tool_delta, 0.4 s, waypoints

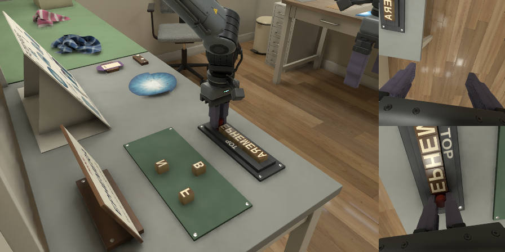R 78 472 680, 0 100 0, -83 0 -55, 17. L 380 280 578, 0 100 0, 84 0 55, 94. Camera 1305, 0 58 81, 100 0 0

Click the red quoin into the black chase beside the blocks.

R500498492500499500499 L500500499
